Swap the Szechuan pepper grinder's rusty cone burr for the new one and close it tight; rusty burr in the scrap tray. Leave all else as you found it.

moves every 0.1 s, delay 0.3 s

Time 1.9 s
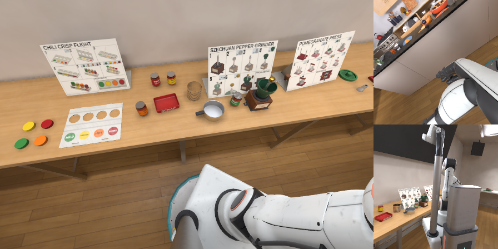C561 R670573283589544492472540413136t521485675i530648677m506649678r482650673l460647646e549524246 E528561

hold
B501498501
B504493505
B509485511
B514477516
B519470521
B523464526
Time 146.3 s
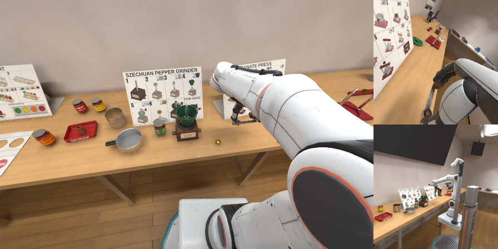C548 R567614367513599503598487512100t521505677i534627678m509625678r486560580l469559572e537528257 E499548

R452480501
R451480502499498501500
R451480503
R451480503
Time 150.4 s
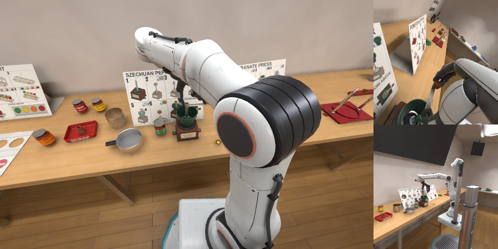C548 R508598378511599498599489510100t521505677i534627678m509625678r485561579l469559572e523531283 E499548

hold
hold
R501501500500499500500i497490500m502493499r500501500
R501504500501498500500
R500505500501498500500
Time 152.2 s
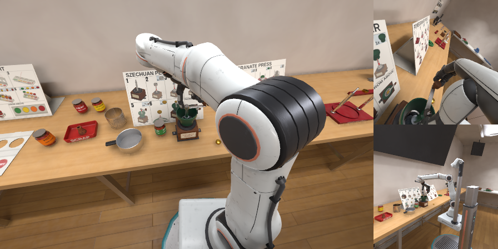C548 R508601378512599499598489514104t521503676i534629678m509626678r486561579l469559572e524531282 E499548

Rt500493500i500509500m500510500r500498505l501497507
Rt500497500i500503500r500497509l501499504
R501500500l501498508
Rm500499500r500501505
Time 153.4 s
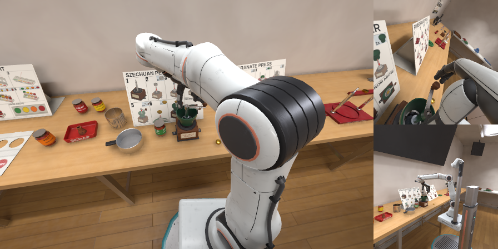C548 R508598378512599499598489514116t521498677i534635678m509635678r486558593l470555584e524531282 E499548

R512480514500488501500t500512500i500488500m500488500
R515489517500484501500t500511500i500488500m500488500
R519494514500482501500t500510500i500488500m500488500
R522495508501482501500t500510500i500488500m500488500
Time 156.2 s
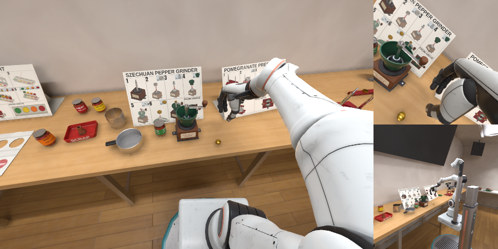C548 R544611369500600503467497594038t521537676i534596678m509596678r486557594l470555585e530530241 E499548

R500521493499482500500
R500521493500482500500
R500521493499482500500
R500521493499482500500
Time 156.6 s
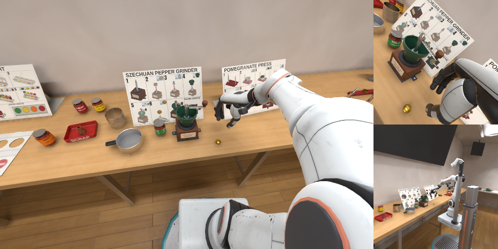C548 R544620366500600502445498583038t521537676i534596678m509596678r486557594l470555585e531529247 E499548

R500521494499482500500
R500521493499482500500
R500521493498482500500
R500519493499483500500
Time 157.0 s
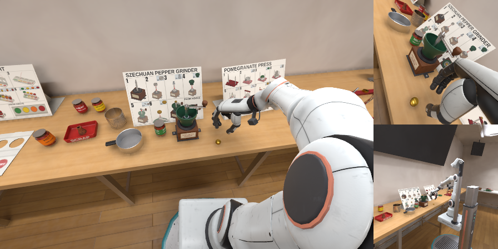C548 R544630363500600502422499562038t521537676i534596678m509596678r486557594l470555585e535528258 E499548

R500515495499487500500
R500511497499491500500
R500506498
hold
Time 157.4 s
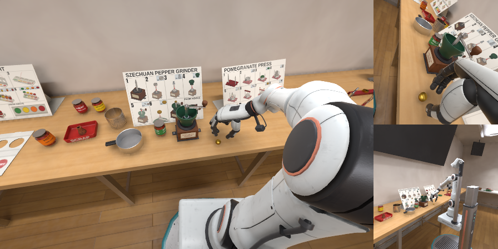C548 R544639360500600501409500541038t521537676i534596678m509596678r486557594l470555585e539528267 E499548

hold
hold
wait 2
R499500500
hold
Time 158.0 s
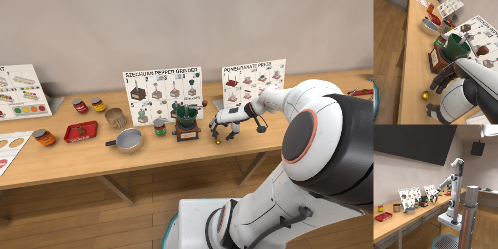C548 R544640360500600500407500538038t521537676i534596678m509596678r486557594l470555585e540528269 E499548

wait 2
R494509496500499500500
R490518494
R491520495
R496515497
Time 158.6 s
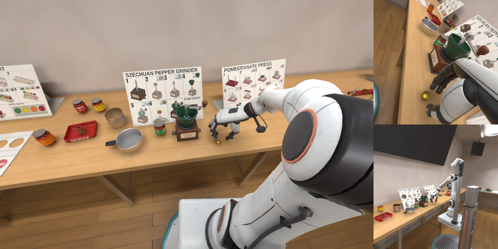C548 R542642360500600500407500537038t521537676i534596678m509596678r486557594l470555585e540528269 E499548

R499508498
hold
R500502499
hold
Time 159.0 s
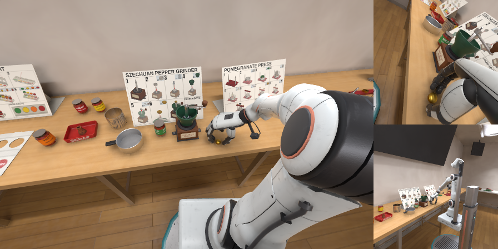C548 R540648358500600499407501537038t521537676i534596678m509596678r486557594l470555585e540528271 E499548

Rt500502500i500497500m500498500
Rt500508500i500492500m500492500
R500501499t500511500i500488500m500488500
Rt500512500i500493500m500490500
Rt500505500i500494500
Rt501505498i499497499m500499499r500500499
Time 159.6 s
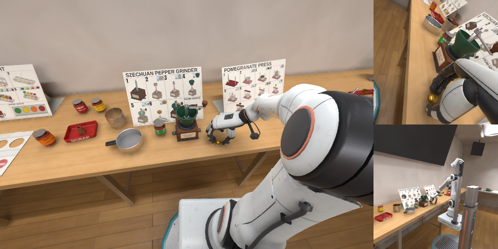C548 R540648358501600499407501537026t521541677i534589678m509588678r486557594l470555585e540528271 E499548

Rt501513496i498493498m500495497r500500496l500501497
Rt502522493i498490496m499492496l501500496
R500501500t502522493m499491496r500500496l501501496
Rt502523493i498488496m499490496r500500496l501501496
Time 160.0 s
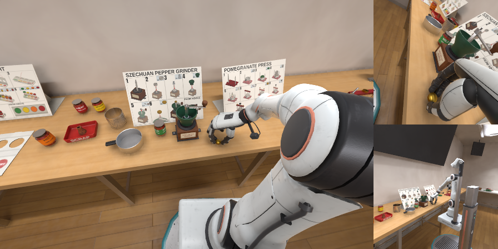C548 R540648358501600499407501537021t521543677i534586678m509585678r486557593l470556584e540528271 E499548

Rm500490496r500500496
Rt502521494r500501496l500501497
Rr500501496l500501497
hold
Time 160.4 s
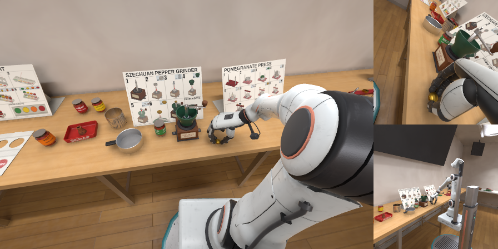C548 R540648358500600500407500537018t521546676i534586678m508584677r486557587l470557578e540528271 E499548

R500497499r499501496l500501497e500497500
R500490499e500490500
R501482500e500482500
R501476500r500502498l500501498e500479499
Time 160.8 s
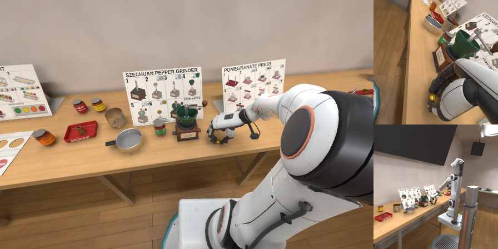C548 R540648358500600499407500537018t521546676i534586678m509585677r486558584l470558576e540528271 E499548

R500473500e499479497
R500475500e499479497
R500478500e500480499
R500481499e500480500
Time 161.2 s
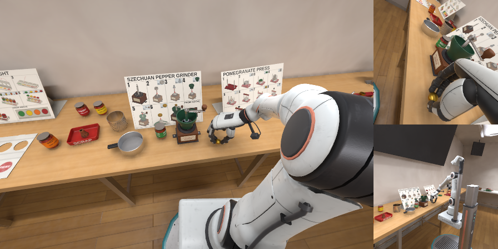C548 R540647358500600500407500537018t521546676i534586678m509585677r486560580l469559572e540528270 E499548

R500479499e500480500
R500479500e500480500
R501480500e500480500
R500481499e500480501
